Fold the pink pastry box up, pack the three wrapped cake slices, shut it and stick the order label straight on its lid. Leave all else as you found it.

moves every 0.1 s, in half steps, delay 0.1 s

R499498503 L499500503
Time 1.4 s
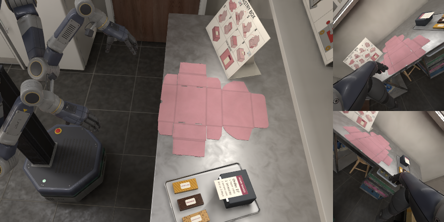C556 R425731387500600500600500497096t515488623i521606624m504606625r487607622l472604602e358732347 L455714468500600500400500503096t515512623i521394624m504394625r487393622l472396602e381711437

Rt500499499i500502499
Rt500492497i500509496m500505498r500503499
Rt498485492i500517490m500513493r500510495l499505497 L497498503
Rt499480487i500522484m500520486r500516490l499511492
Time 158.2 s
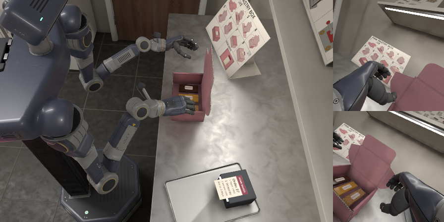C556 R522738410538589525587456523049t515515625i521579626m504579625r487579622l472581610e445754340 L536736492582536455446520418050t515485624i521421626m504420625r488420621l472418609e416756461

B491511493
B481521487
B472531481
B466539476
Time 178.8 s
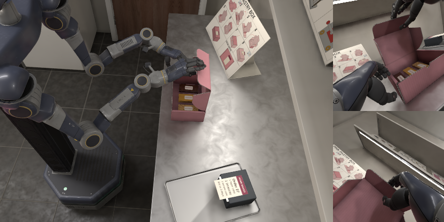C556 R533721450583551525546414523063t515514626i521593627m504591625r488594621l473593608e427746380 L521764485535582455415548521050t515485624i521421625m504420625r488420621l472418609e416753483

R463460516504478524500t500491499i500496498m500499500r500495500l500498501
R476450523497482530500m500501500
R497444528489488539500
R526436534481498546500
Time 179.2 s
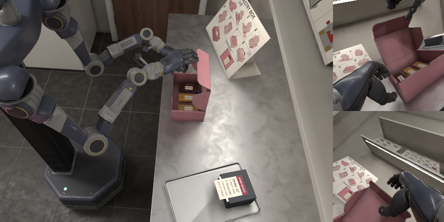C556 R527712453569564534557423529068t515506625i521589626m504589625r488589621l472591609e435741373 L521764485535582455415548521050t515485624i521421625m504420625r488420621l472418609e416753483

R555450535479506547500
R578480527482510543500 Li499521497
R583500517485512538500e553392561
R571504513488512529500
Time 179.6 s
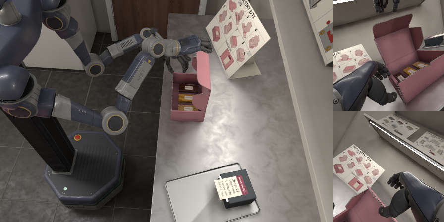C556 R539705459544588520580452535069t515505625i521589625m504589625r488589621l473591609e456715381 L521764486535582455415548521050t515485624i521421625m504420625r488420621l472418609e416753483

R562506510489512525500
R557508509490510522500
R540506506494508514500 Li498521496
R518506503498504507500
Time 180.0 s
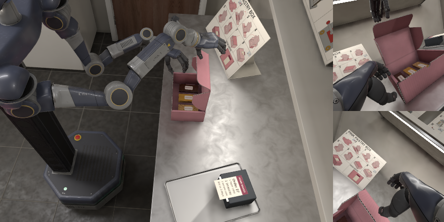C556 R552706461527596509591472531069t515505625i521589625m504589625r488589621l473591609e462692397 L521764486535582455415548521050t515485624i522421626m504420625r488420621l472418609e416753483

hold
hold
hold
hold
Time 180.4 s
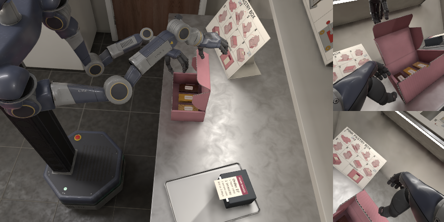C556 R553706461526596509591473531069t515505625i521589625m504589625r488589621l473591609e462692398 L521764486535582455415548521050t515485624i521421626m504420625r488420621l472418609e416753483

hold
R501502497 Li498521496
hold
R500502500
hold
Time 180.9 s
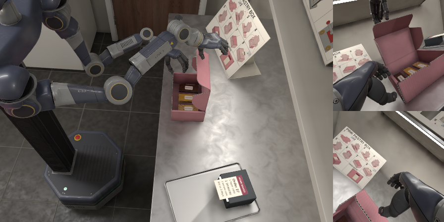C556 R553707460526596509591473531069t515505625i521589625m504589625r488589621l473591609e462692397 L521764486535582455415548521050t515485624i521421626m504420625r488420621l472418609e416753483

hold
R510514499498504507500 L494532496
R514528498496506514500 L494534496
R501532502494506514500 L494536496
R485532500495506512500
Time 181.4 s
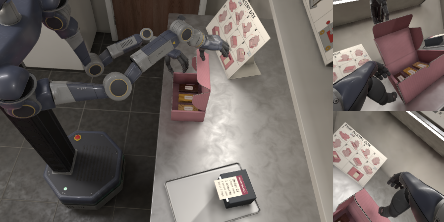C556 R554710460521598507593478529069t515505625i521589625m504589625r488589621l473591609e461688401 L521764485535582455415548521050t515485624i521421625m504420625r488420621l472418609e415753483

R479532499497504511500 L494538496i498520496
R474532498495504512500
R475532500495504512500t500499500
R475534502496504514500 L494536496
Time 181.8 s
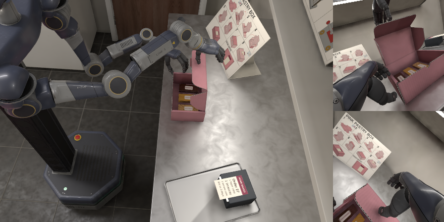C556 R549717460512599503596487526069t515505625i521589625m504589625r488589621l473591609e460690402 L521764485536582455415549521050t515485624i521421625m504420625r488420621l472418609e415753483

R480536502496502514500
R482538504496500514500
R484540501497500516500
R485536500496500514500 Li499521496
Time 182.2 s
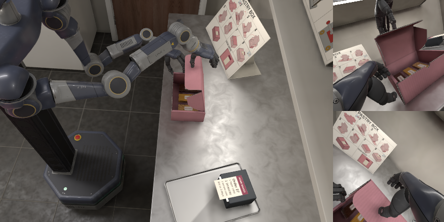C556 R543725461500600500597500525070t515504624i521589625m504589625r488589621l473591609e459691405 L521764485536582455415549521050t515485624i520421625m504420625r488420621l472418609e415753483

R492524501498500507500
Rt499500500
hold
Li499521497
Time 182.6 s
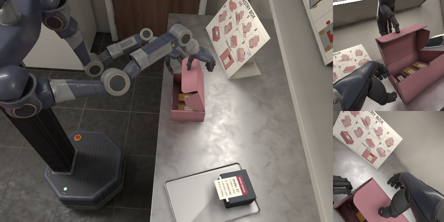C556 R541729461495600499597505525071t515503624i521589625m504589625r488589621l473591609e459691406 L521764485536582455415549521050t515485624i521420625m504420625r488420621l472418609e415753483

R502504499t500504500i500496500m500496500r500496500l500496501
R497506499t500505500m500495500r500495500l500495501
R493508498501500496500i500495500m500495500r500495500
R491510497503500495500t500505500i500497500m500497500
R489510497503500495500m500499500
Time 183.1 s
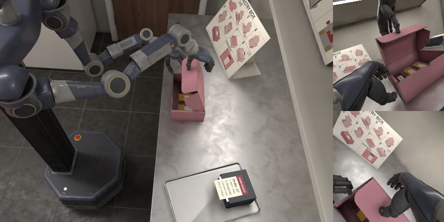C556 R540729461496600499597504525063t514507624i521585625m504585625r488584621l473586610e459696403 L521764485536582455415549521050t515485624i521420625m504420625r488420621l472418609e415753483

R491510497500500494500t501509500i500496500m500498500
R489512499500500494500t501510500i500495500m500497500
R489512499503500495500t500501500i501500500m500499500
R489510499503500495500t501498500i500502500e499524477
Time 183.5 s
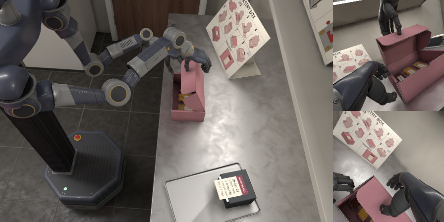C556 R537730460500600499597500525054t514512624i521581625m504583625r488584621l473586610e459700400 L521764485536582455415549521050t515485624i521420625m504420625r488420621l472418609e415753483

R489510497t501496500e500518479 Li498522496
R489510497502500493500m500501500
R481518500504498486500t501498501
R477522499504498480500
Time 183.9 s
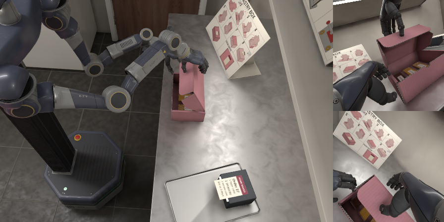C556 R535732460503600501597497525057t515510624i521583625m504583625r488584621l473586610e459705396 L521764485536582455415549521050t515485624i521420625m504420625r488420621l472418609e415753483

R483516499504498486500
Li499522497
Rt500499500r500497500l500498500
Rt500504500i500497500m500498500r500494500l500494500
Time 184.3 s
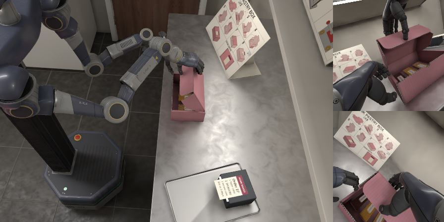C556 R532734460512599503596487526059t516509625i521584625m504583625r488584621l473586610e457713391 L521764485536582455415549521050t515485624i521420625m504420625r488420621l472418609e415753483

Rt500508500i500495500m500497500 L494534496
L493524498i498522496
Rt500506500l500499500 L494510502
Rt500506499i500494500m500499500r500498500l500498500 L493496511503504510500i498523496
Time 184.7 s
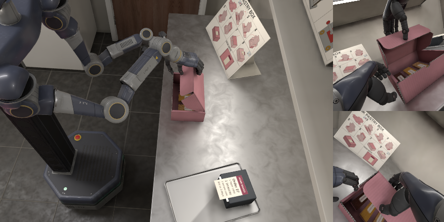C556 R532735460512599503596487526056t515511625i521584625m504581625r488578621l473580610e457713391 L521764486535582455415548521050t515485624i521420626m504420625r488420621l472418609e415753483

R496504501501498496500m500499500 L490484520
R483514499505494484500 L488466535i500501500e527490504
R468526500508490472500 L485452551i501484503
R462534500512486465500 L482448554i501481503
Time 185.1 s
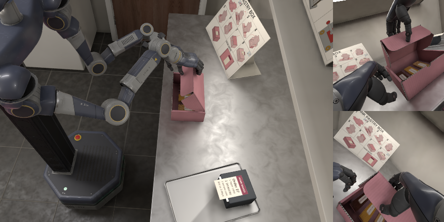C556 R531736460518598505594482527054t515512624i520582625m504580625r488577621l472578610e455716388 L520760491531584456413545523040t515485624i519441622m504420625r488420621l472418609e419752484

R465538501515484462500 L479452551i501485502
R468538500515482462500 L486470530
R473538500515482462500t499507500i501494500m500497500r500498500l500498500 L494490508t500501500
R483534499516486470500
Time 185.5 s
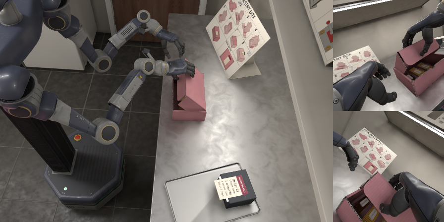C556 R525744461545587519580451534053t516513624i520582625m504580625r488576621l472578610e440737375 L516751501531584456413544523050t515485624i521421626m504420625r488420621l472418609e424749487

R489532499510490480500
R496530499505494488500r500498500l500499500
R500530500503496495500t499504500
R502518499t499502500i500497500
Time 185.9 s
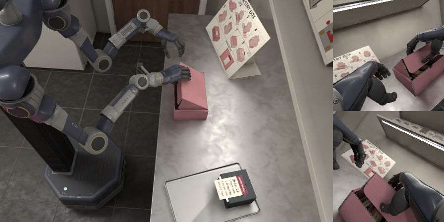C556 R523749461554579527571439536049t516515625i521581626m504577626r488574622l472576610e433742374 L516751501531584456413544523050t515486624i521421626m504420625r488420621l472418609e424749487

R500506500t499501500
Ri500498500m500500499
Rt499501500
hold
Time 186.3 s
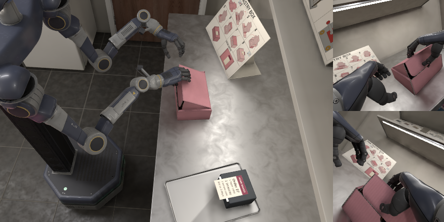C556 R523752461555579528570438536050t516513625i521580626m504578625r488573621l472576610e432743374 L516751501531584456413544523050t515486624i521421626m504420625r488420621l472418609e424749487

R499500498
Rt499501500i500499500
L497498499
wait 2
Ri500498500
Rt499502500
R501504497496494506500t500501500i500499500
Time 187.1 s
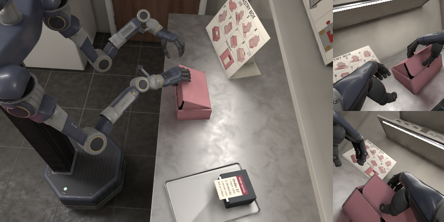C556 R523752461555579528570439536051t516513625i521580626m504578625r488573621l472576610e432743374 L516751501531584456413544523050t515486624i521421626m504420625r488420621l472418609e424749487

R508512498490484516500t500501500i500501500e551458469
R507514496485482526500t500499500i500502500m500502500r500502500l500502500e569436467
R501512496479490534500t499499500e567434487
R494510500478496536500
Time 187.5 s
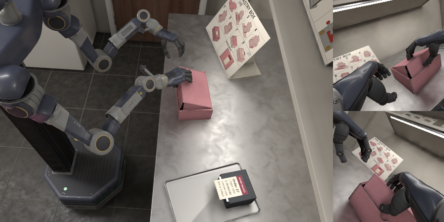C556 R524754460540588526574452547054t516512625i521583626m504579625r488574622l472577610e441735369 L516751501531584456413544523050t515486624i521421626m504420625r488420621l472418609e424749487

R490512503479498532500
R490516503483500526500
R490518501487500519500
R494516500494500513500
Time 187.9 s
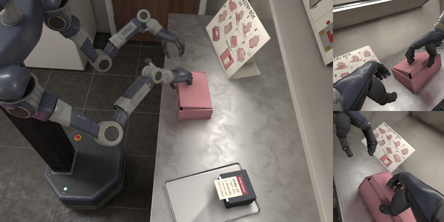C556 R522758460519597512582477553056t516511625i521583626m504581625r488575622l472578610e450725372 L516751501531584456413544523050t515486624i521421626m504420625r488420621l472418609e424750487

R495514497496500506500m500498500
R495514497i500499500
R496516499m500497500
R497512499501500502500
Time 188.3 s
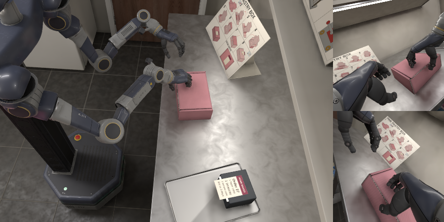C556 R521761460516598509583482553055t516511625i521582626m504581625r488575622l472578610e451724374 L516751501531584456413544523050t515486624i521421626m504420625r488420621l472418609e424750487

R497506499
hold
hold
R497458497m501497500 L516490499513518502500t500495500i500505500m500505500r500505500l500505500
R496414489e522466489 L534480500527536506500
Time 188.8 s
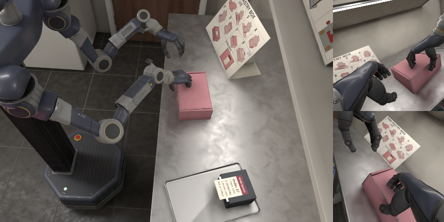C556 R522762460516598510583482553055t516511625i521582626m504580624r488575622l472578610e451724374 L516751501531584456413544523050t515486624i521421626m504420625r488420621l472418609e424750487

R497410457501504496500m500501501r500506500l500505500e511476463 L539474502532542507500t500495500i500506500m500505500r500505500l500505500
R491438421503508491500m500503501r500507500l500506500e486504437 L536474501530542507500t500496500i500505500m500505500r500505500l500505500
R488468399505512490500t499501500e465526425 L534474500530542507500t499500500i500502500m501500500
R485490387505512490500m500502500e448538424 L534474500531542505500t500491499i500506499m500502500l500502500
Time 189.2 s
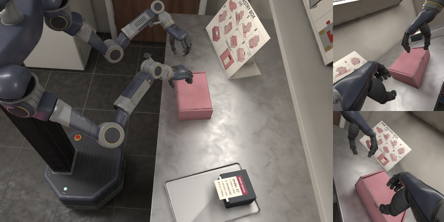C556 R521745449520597510584478549055t516511625i521582626m504580625r488581622l472583610e449723362 L525747502513595470425529560038t515480625i521428626m504427625r488427621l472425609e444735498

R486498385505512488500e436542426 L534476500531540505500t500497500i500501500m500502500
R489500386504512486500e430540432 L534476502531540505500t501492499i500504499
R489500386503512489500 L534478502531542505500t500502500i500498500m500501500
R487500387503512489500 L532478500527538506500
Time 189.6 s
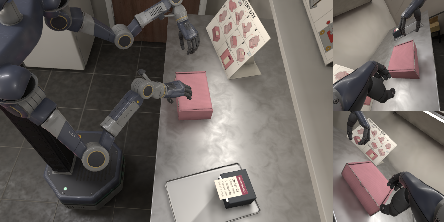C556 R519745427529595512586469542054t515512625i521582626m504581625r488582621l472584610e438730350 L531743503503599488445512583031t515475624i521431625m504429625r488428621l472426609e453722503

R487500387505512488500 L518486498516522503500
R487500387505512488500e417526464 L504494499506508500500
R487498387505512488500e420518467
R487500389503512489500e422516475 L496498499
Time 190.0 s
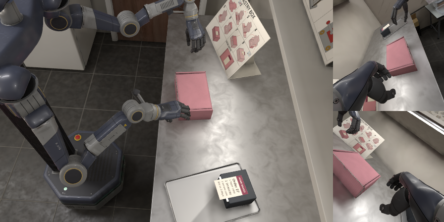C556 R517745402538592512586460532054t515512625i521582626m504581625r488582621l472584610e419738340 L536740504499600501462498592033t515477624i521429625m504429625r488428621l472426609e460708506

R487502389503512489500e427512482
R489500388505512488500e429506483
R489500388505514488500e436500483
R487502389505514488500
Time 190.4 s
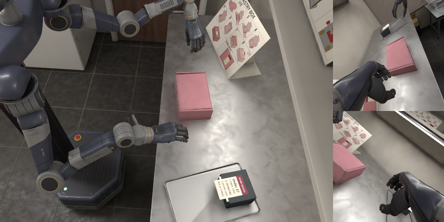C556 R515745377548587510584451523054t515512625i521582626m504581625r488582621l472584610e401741336 L536740504499600501461498592033t515477624i521429625m504429625r488428621l472426609e460708506

R487500389505512488500
R487500389503512489500
R487500389503512489500
R490500398505510490500e464464461
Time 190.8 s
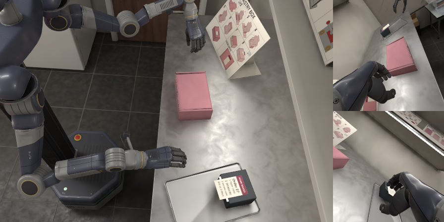C556 R513745352557582508581443513054t515512625i521582626m504581625r488582621l472584610e389739331 L536740504499600501461498592033t515477624i521429625m504429625r488428621l472426609e460708505

R492500435504508492500e482472470
R495500478e494490489
R498498501500500500500e504500501
hold
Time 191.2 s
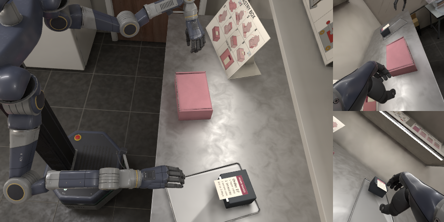C556 R512745337562579506578438508054t515512625i521582626m504581625r488582621l472584610e383734326 L536740503499600502461498592033t515477624i521429625m504429625r488428621l472426609e460708505

hold
hold
hold
R496498501
R494496502 L496498501
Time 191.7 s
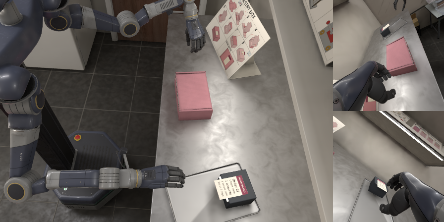C556 R512745338561579507578438508054t515512625i521582626m504581625r488582621l472584610e383734326 L536740503499600501461498592033t515477624i521429625m504429625r488428621l472426609e460708505

hold
hold
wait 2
Rt500496500i499505501m500493497r500498500
Rt500488501i498513501m500475484r500480492l502490500
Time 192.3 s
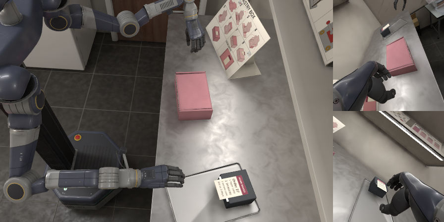C556 R511744338561579507578438508055t515512625i521582626m504581625r488582621l472584610e383734326 L536740504499600501461498592033t515477624i521429625m504429625r488428621l472426609e460708506

Rt500481499i496518499m501465465r501463474l505466489
Rt500480498i495518497m502472458r502464456l507456468
Rm502487467r502478457l504469456
Rr501493474l502489462
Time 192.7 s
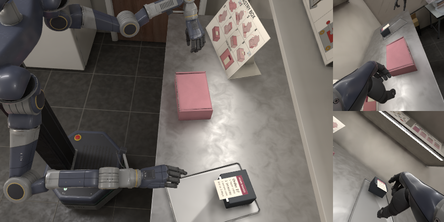C556 R511744338561579507578438508064t515494625i517600625m505547592r489546596l477550599e383734326 L536740504499600501461498592033t515477624i521429625m504429625r488428621l472426609e460708505

Ri500501500m500499493l500499482
Rl501500496
Rr500501496l500500498 B501499501
B508492505
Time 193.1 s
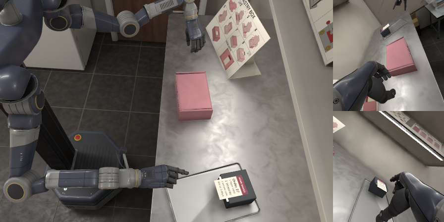C556 R511744338561579507578438508071t515488623i515605624m506543575r490539570l479539563e383734326 L536740504499600501461498592033t515477624i521429625m504429625r488428621l472426609e460708505

Rl500500497 B520482511
B531473517
Rr500500499 L507502489 B538467520
B540465521
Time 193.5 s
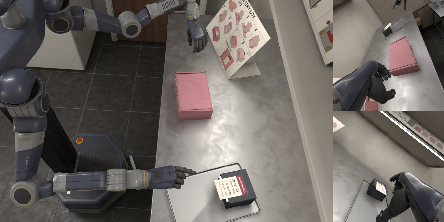C556 R524744335561579509578438511071t515488623i515606624m506543575r490540567l479539560e400734316 L542740502500600501458499591033t515477624i521429625m504429625r488428621l472426609e468708498

B537468520
B529475516
R488490508 B518485510
hold
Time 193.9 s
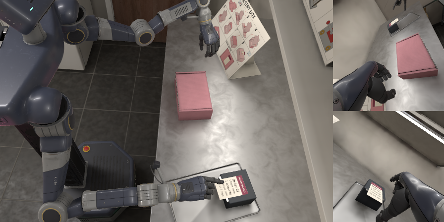C556 R544746329560579512578439515071t515488623i515606624m506543575r490540566l479539560e416734307 L553740496499600502453498588033t515477624i521429625m504429625r488428621l472426609e476708492

hold
hold
hold
hold
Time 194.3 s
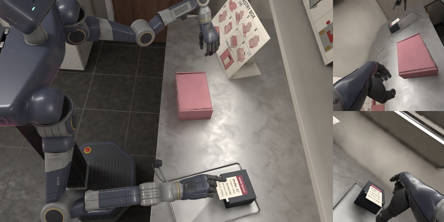C556 R544744330561579512577438515071t515488623i515606624m506543575r490540566l479539560e418734306 L552739498500600501453499588033t515477624i521429625m504429625r488428621l472426609e477709492

hold
hold
hold
hold
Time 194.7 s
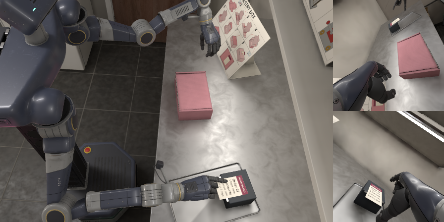C556 R545745329560579512577438515071t515488623i515606624m506543575r490540566l479539560e418734306 L554740497499600502453498588033t515477624i521429625m504429625r488428621l472426609e478708492

hold
hold
hold
hold
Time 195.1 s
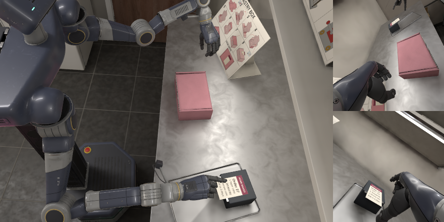C556 R545744330560579512577438515071t515488623i515606624m506543575r490540566l479539560e418734306 L553740497499600501453498588033t515477624i521429625m504429625r488428621l472426609e478708492

hold
hold
hold
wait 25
R496508501500500494500t501511502i500489502
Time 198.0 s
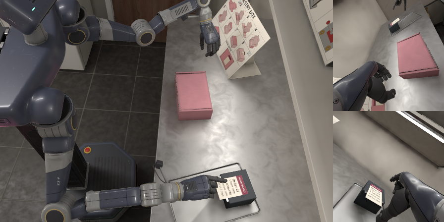C556 R545744330560579512577438515071t515488623i515606624m506543575r490540566l479539560e418734306 L553740497499600501453498588033t515477624i521429625m504429625r488428621l472426609e478708492

R497518503502498487500t501517502i500483502
R497522503504500486500t500515501i500485501e489492493
R495526497503502489500t500511500i500489500e490508509
R496526499502500487500t500510500i500490500
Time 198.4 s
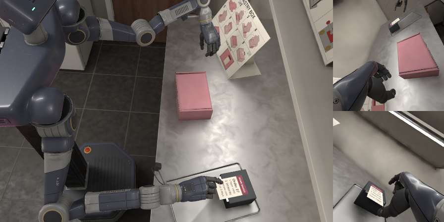C556 R545748330566574514573433515049t516503625i515590626m506543575r490540566l479539560e416733305 L553740497499600501453498588033t515477624i521429625m504429625r488428621l472426609e478708492

R498524501503500484500t500513500i500489500e492566580
R497526503502500480500t500511500i500489500e499586620
R495532504501500479500t500509500i500490500
R497534503503500478500t500507500i500495500
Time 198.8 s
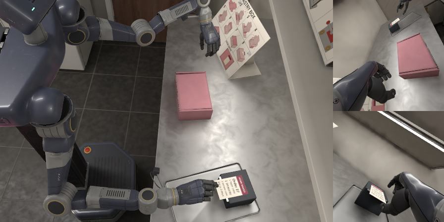C556 R545753330574565515564424512030t515516625i515578626m506543575r490540566l479539560e414746322 L553740497499600501453498588033t515477624i521429625m504429625r488428621l472426609e478708492

R508536506503500478500t500502500i500496500
R523538507501500479500
R532526509502500487500t500504499i500493499m500500499r500500499
R536508507t500502500i500499500m500501500r501500500
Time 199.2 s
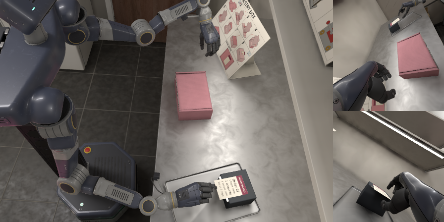C556 R548761332584552517551415510022t515520625i516572626m506543574r490540566l479539560e419754340 L553740497499600501453498588033t515477624i521429625m504429625r488428621l472426609e478708492

R531498505r500500501
R522498503m500500501r500500501
R511498501
hold
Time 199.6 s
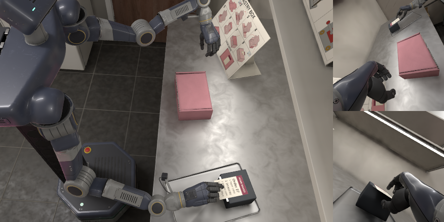C556 R555762333585550518549414510020t515522625i516571626m506544574r490540567l479539560e425752337 L553740497499600501453498588033t515477624i521429625m504429625r488428621l472426609e478708492

R498498501
hold
Rt500505500i500496500
Rt500507500i500494500
hold
